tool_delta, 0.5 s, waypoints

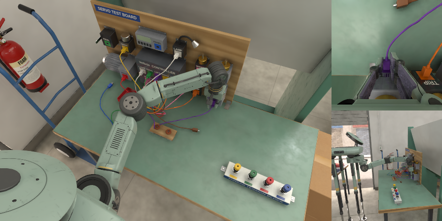R 176 922 656, 5 100 8, -89 1 45, 17. Base. Camera 1008, -5 83 56, 100 6 0

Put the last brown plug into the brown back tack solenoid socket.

R503500497500501500515 B500500500
